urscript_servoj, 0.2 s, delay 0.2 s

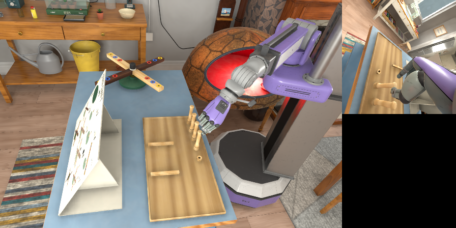R joints -62 88 36 -10 -46 -21, 396 554 129, 38 -7 -92, 19 98 0, 13, tips 15 25 122, 15 70 123, 7 36 87, -8 31 78, -18 32 70. Torso joints 640. Camera 427 1177 730, 13 -73 -67, -97 -24 8
servoj([-1.0795, 1.5384, 0.036, -0.1791, -0.8000, -0.3593])
rq_move(220)
set_thumb([0.015, 0.025, 0.122])
set_index([0.015, 0.070, 0.123])
set_middle([0.007, 0.036, 0.087])
set_ring([-0.008, 0.031, 0.078])
set_little([-0.018, 0.032, 0.070])
set_torso([0.640])

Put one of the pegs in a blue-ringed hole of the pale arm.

servoj([-1.0507, 1.4727, 0.043, -0.1638, -0.7309, -0.3831])
rq_move(240)
set_thumb([0.015, 0.031, 0.122])
set_index([0.015, 0.065, 0.123])
set_ring([-0.009, 0.031, 0.078])
set_little([-0.018, 0.032, 0.071])
